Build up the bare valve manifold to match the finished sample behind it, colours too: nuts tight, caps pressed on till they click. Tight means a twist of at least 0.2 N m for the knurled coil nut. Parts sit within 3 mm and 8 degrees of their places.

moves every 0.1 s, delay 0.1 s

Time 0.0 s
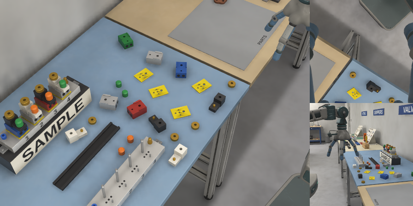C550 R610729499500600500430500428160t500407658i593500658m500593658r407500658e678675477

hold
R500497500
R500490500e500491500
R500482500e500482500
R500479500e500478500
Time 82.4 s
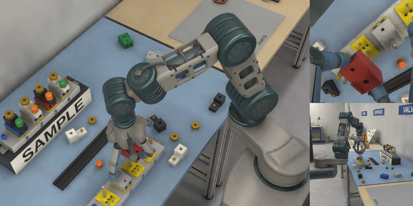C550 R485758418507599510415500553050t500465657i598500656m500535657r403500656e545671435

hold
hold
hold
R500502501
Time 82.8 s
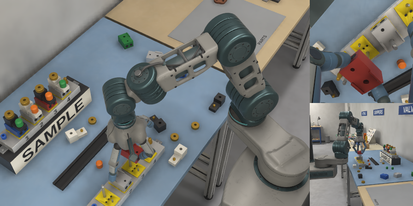C550 R485758418507599510415500553050t500465657i598500656m500535657r403500656e545671435

R500503501500501500500
R500504500
R500504500
R500503500
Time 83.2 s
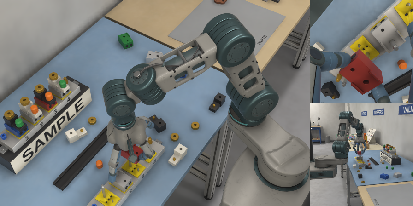C550 R485760418507599510416500554050t500465657i598500656m500535657r403500656e545671435

R500503500
R500504500
R501504500
R501504500
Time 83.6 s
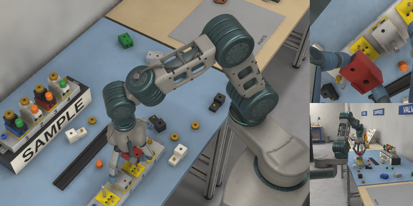C550 R485761418507599510416500554050t500465657i598500656m500535657r403500656e544671435

R500504500
hold
hold
hold
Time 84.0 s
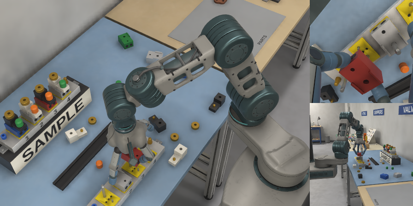C550 R485763418507599510416500554050t500465657i598500656m500535657r403500656e544672435

R500504500
R500510500
R500514500
R500516500
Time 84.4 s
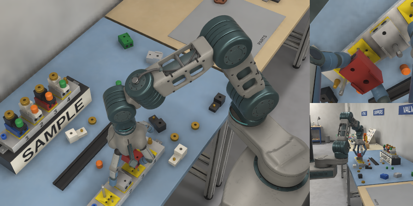C550 R485766418507599510416501554050t500465657i598500656m500535657r403500656e543672435

R500516500
R500516500
R500514500
R501511500
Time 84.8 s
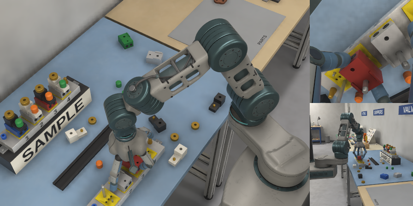C550 R485773418507599510416501554050t500465657i598500656m500535657r403500656e540674434

R500508500
R500506500
hold
Rt500510497m500483494
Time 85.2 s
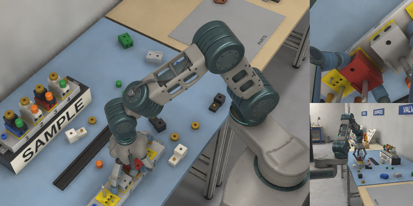C550 R485776418507599510416500554050t500465657i598500656m500535657r403500656e539675433

Rt500503499m500494498
R500501500t500499500m500501500
Rt500497500m500503500
Rt500496500m500504500
hold
Rt500499500
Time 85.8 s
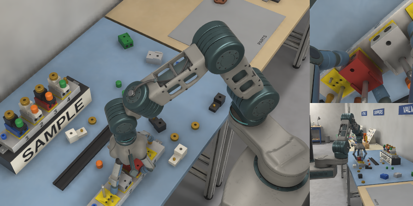C550 R485776418507599510416500554058t500461657i598500656m500538657r403500656e539675433

hold
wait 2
R500482500t500499500m500501500
R500463501
R501449503i508500496m500502500r492500496
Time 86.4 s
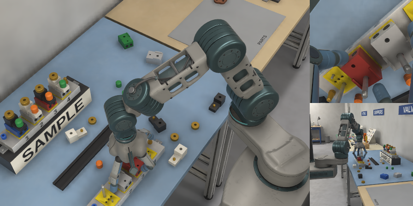C550 R485771418507599510416500554060t500461657i598500656m500540657r403500656e540674433

R501448508500499500500t500498500i515500491r485500492
R503463527500498500500i520500487r485500491
R506482547499497500500i516500489m500501500r486500490
R508498558499496500500i512500491r486500490
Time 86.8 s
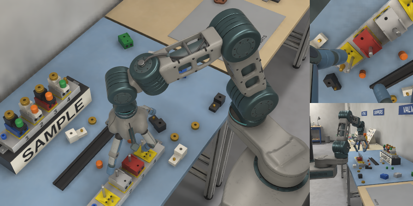C550 R486754426506599509414500552064t500459657i613500647m500541657r389500649e548669438

R508507560499495500500i508500494r490500493
R507511559499495500500r493500495e511503522
R507511559499495500500r497500497e510504522
R509510560499495501500i501500499r498500498
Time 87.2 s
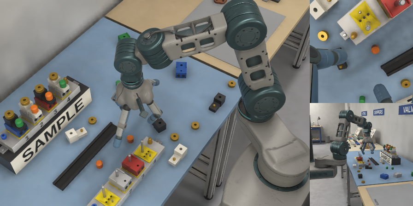C550 R490757451505600507411501545065t500458657i623500639m500542657r378500640e554669447

R508510559498495501500
R508511558498495501500
R507511559499495501500
R508511559499494501500
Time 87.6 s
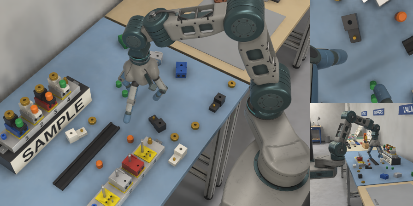C550 R493761477503600505407502538065t500458657i624500638m500542657r376500638e557671457

R507511559499494501500
R507510559499495501500
R508510559499496501500
R508511558499495501500
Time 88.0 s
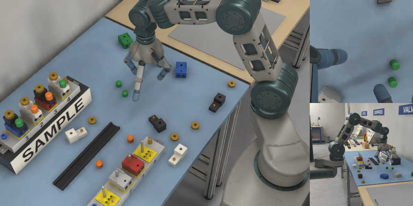C550 R497766505502600502404501529065t500458657i624500638m500542657r376500638e555676470

R508511559499495501500
R507511559500496501500e495523532
R506512556500496501500
R506513547500497501500
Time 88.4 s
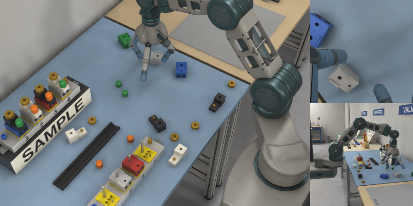C550 R500770527501600500403501523065t500458657i624500638m500542657r376500638e553683481

R504513535500498501500
R501508519
hold
hold
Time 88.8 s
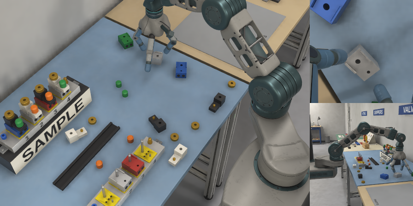C550 R502775540500600499402501520065t500458657i624500638m500542657r376500638e550691491

hold
hold
hold
R500507499
R501515500
